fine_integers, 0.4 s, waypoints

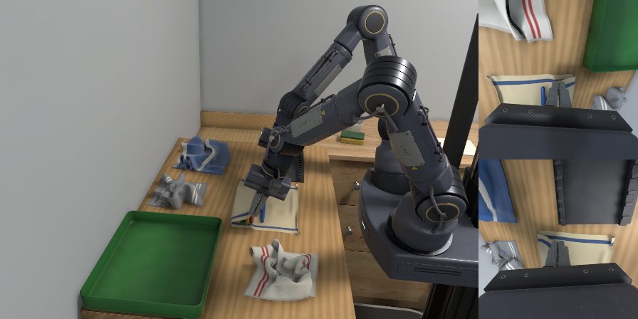R 471 -105 62, 32 0 -95, -95 1 -32, 2. L 485 134 57, 32 0 -95, 95 -1 32, 2. Base. Camera 418 1105 706, 10 -88 -46, -99 -13 2
47119,-10530,6180,-20375,20506,-3428,166,48539,13427,5733,20557,20302,3433,241,0,0,0

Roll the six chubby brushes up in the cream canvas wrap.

46022,-10492,5206,-20104,20223,-3900,0,47113,13411,4914,20332,20087,3810,50,0,8,1
